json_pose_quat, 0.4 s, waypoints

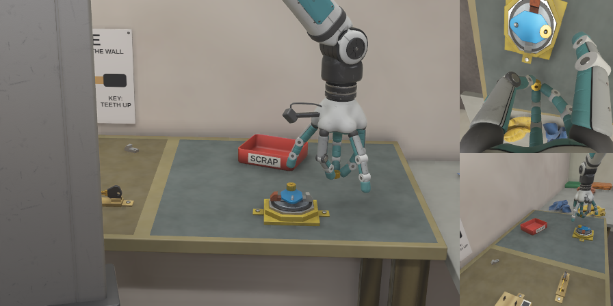R 223 -603 84, 0 0 -100, 56 -83 0, 14, tips 0 -15 147, 89 -29 145, 9 12 146, -9 11 146, -89 -29 145. Camera -1098 -96 647, 91 -20 -35, -21 -98 1
{"arm": {"position": [0.223, -0.603, 0.084], "rotation": [0.002, -0.956, -0.293, 0.002], "gripper": 0.014, "thumb": [0.000, -0.015, 0.147], "index": [0.089, -0.029, 0.145], "middle": [0.009, 0.012, 0.146], "ring": [-0.009, 0.011, 0.146], "little": [-0.089, -0.029, 0.145]}}

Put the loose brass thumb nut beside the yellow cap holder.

{"arm": {"position": [0.228, -0.621, 0.044], "rotation": [0.002, -0.999, -0.052, -0.001], "gripper": 0.001, "thumb": [0.000, -0.006, 0.142], "middle": [0.006, 0.005, 0.142], "ring": [-0.006, 0.006, 0.143], "little": [-0.090, -0.029, 0.145]}}
